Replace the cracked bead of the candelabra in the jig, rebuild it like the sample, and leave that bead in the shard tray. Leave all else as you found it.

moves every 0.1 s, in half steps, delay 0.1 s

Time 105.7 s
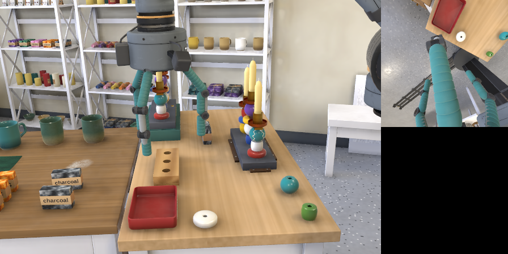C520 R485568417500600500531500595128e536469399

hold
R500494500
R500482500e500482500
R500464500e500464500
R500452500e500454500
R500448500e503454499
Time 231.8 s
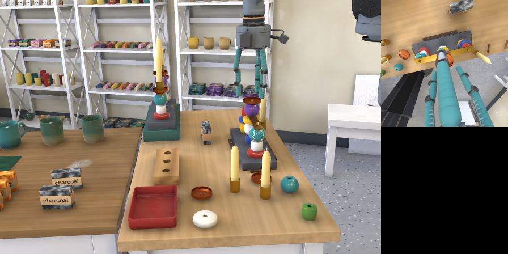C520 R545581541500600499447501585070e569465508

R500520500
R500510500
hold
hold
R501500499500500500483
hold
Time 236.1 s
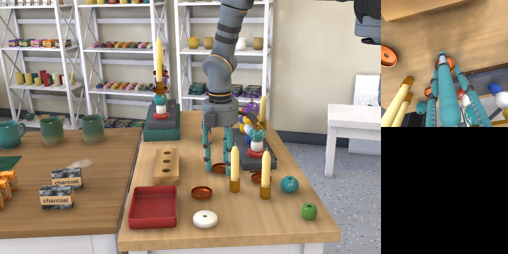C520 R518626506500600500447500585055e538498493

hold
hold
hold
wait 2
R500484500
R500462500
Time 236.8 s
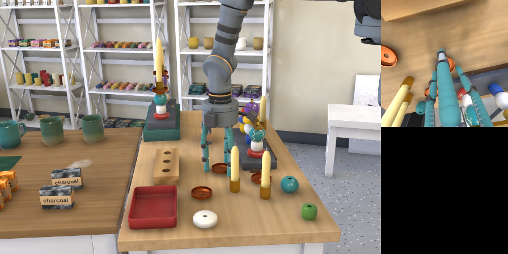C520 R518627506500600500447500585067e538498493

R500432506
R501412513500500500495
R502402528
R505400543
R511408561e544446514
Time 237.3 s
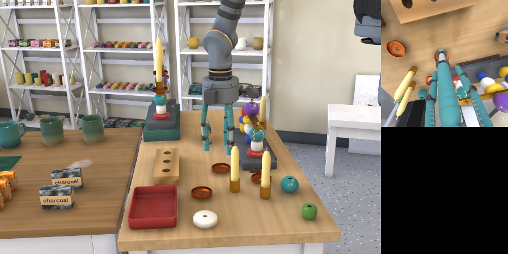C520 R518608508499600500447499585062e543482492

R519416573
R532426577
R543432577
R558440578
R566450572
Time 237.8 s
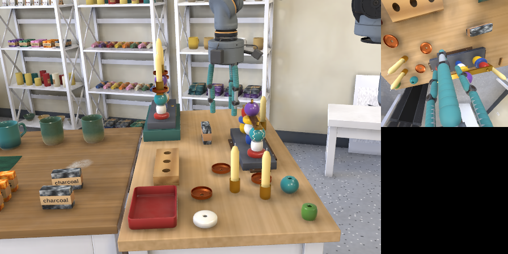C520 R524586527500600500447500585062e555470498

R572466558
R572486544
R557514528
R538538514
R518550505
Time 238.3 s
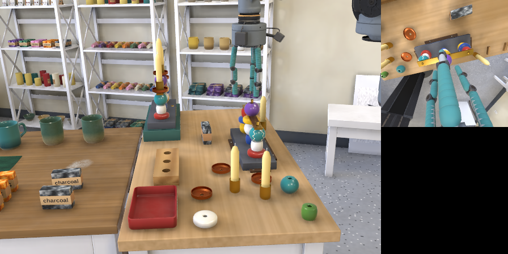C520 R542580541499600500447500585062e568465507

R504550502
R500546500
R500540500
R500530500
R500520500
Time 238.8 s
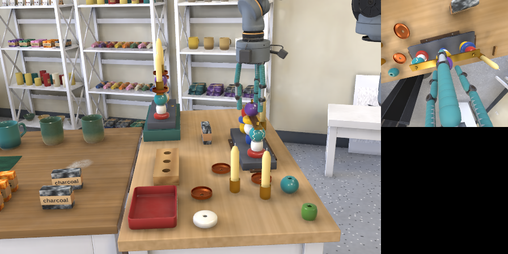C520 R545591541500600499447501585062e566472512

R499510501
hold
hold
R500500500500500500482
hold
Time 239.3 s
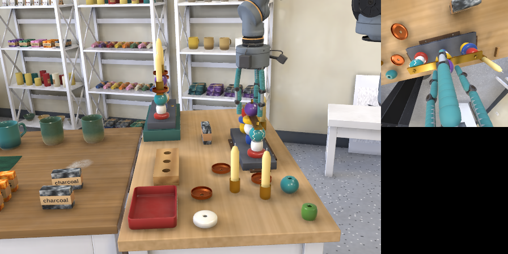C520 R544595542500600500447500585062e565473513

hold
hold
hold
hold
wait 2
R500486500
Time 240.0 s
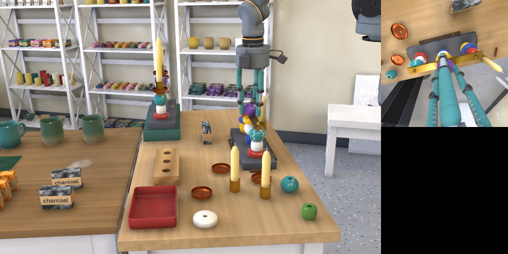C520 R544595542500600500447500585046e565474513

R500470500
R500454500
R500446500
R499446499
R497454497
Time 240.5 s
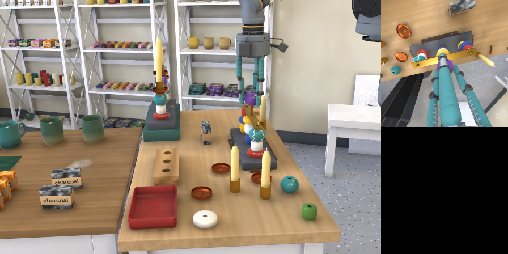C520 R544585542500600500447500585046e568468510

R482468498
R458484499500502500500
R429508495
R410528492500504500500
R407550492500506500500
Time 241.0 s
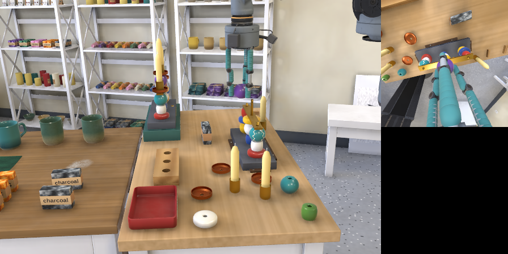C520 R534581541500600500448500586046e565467507

R417566494
R439584497501504501500
R458596499501504501500
R473602501501504501500
R486598502503506503500
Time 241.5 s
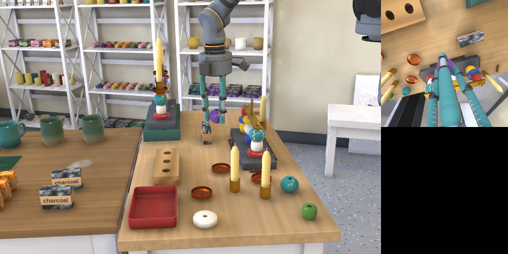C520 R516602539502600499452501588046e550488508

R494586503
R499570501
R500556503500502503500
R500544503
R500532503
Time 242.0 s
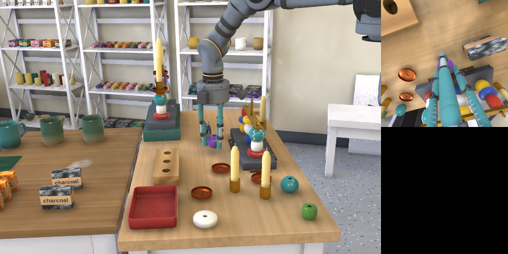C520 R515622539500600500455501589046e547506511

R500520500
R500510500
hold
hold
R500502500500500500514
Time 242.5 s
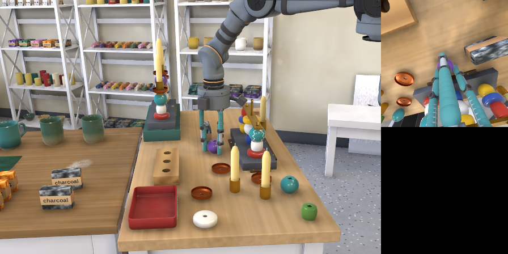C520 R515626539500600500455500589046e547511511

hold
hold
hold
hold
hold
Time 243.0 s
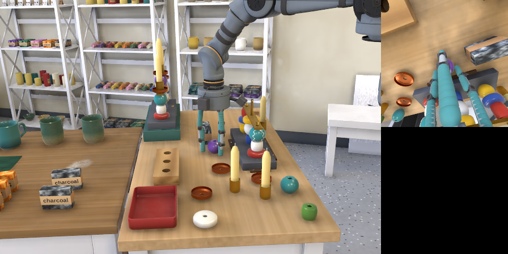C520 R515626539500600500455500589060e547511511

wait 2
R500484500
R500468500
R500452500
R501442499
R506424500500498500500
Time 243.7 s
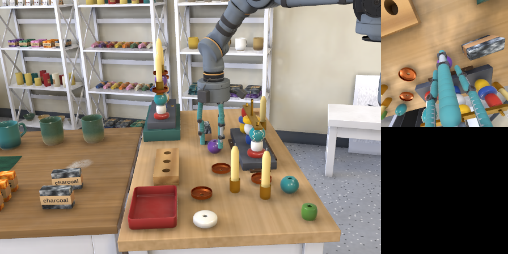C520 R515618539500600500455500589060e547505511

R514412500500496500493
R532410502499496499500e526418486
R555420503499496499500
R578438503499494499500
R592458506500494497500
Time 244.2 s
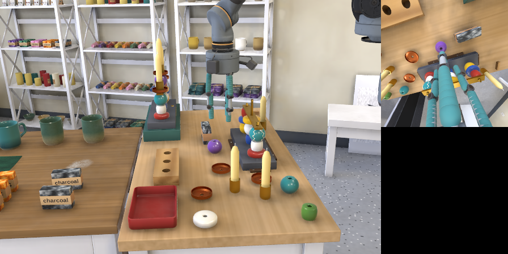C520 R523596540499600500452499588053e553484508

R593476508499494499500
R582490505499494499500
R565504504
R545516504500498497500
R524528502
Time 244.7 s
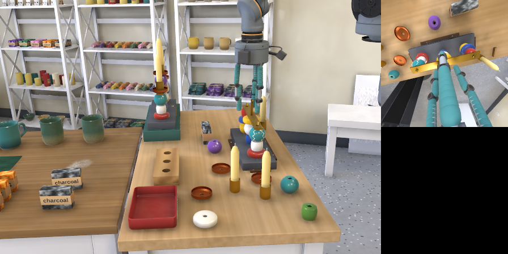C520 R544592541499600500448499585053e565471511

R508534500
R500524500499500499500
hold
hold
R500498500500500500482
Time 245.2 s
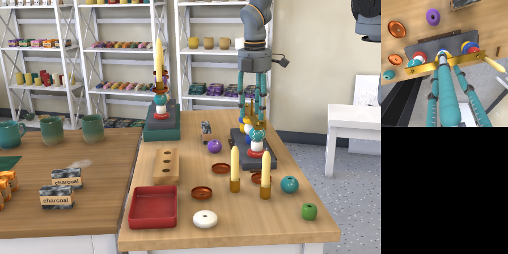C520 R546598541500600500447500585053e565475514

R500500500
hold
hold
hold
hold
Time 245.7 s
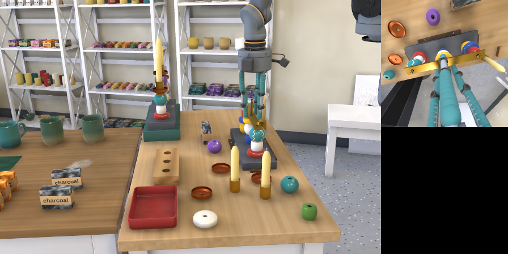C520 R546598542500600500447500585037e565475514

hold
R500500500500500500497
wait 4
R500484500
R500466500
R500448500
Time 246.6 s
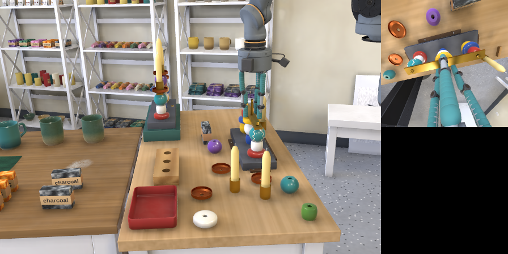C520 R546597541500600500447500585036e566474513

R501438499
R500438500
R497448500
R479470501
R455492499
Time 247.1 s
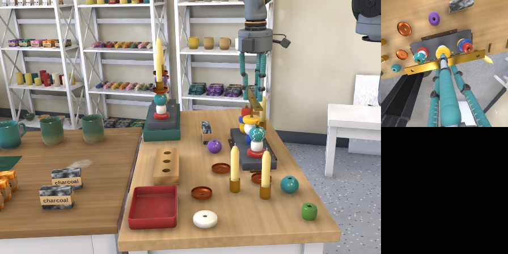C520 R546582542500600500447500585036e569465508

R431518491
R417538485
R416552475
R419560467
R423564460
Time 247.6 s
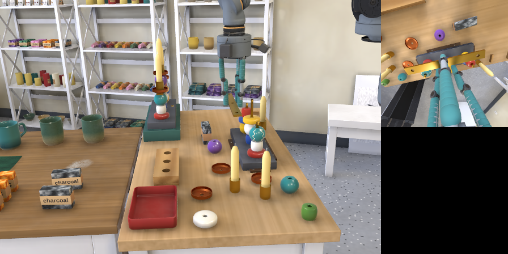C520 R529588539501600499447501585036e558474507

R429564454
R433566447
R439566442
R448564439
R459560442
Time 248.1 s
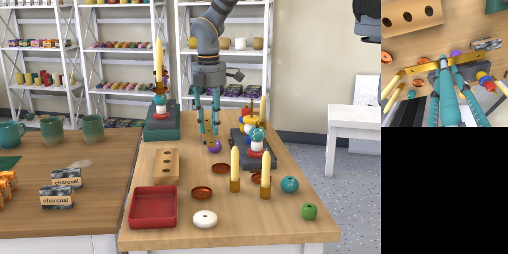C520 R510606526501600499447501585036e544491500

R473558454
R484554468
R493548484
R499540496
R500530500
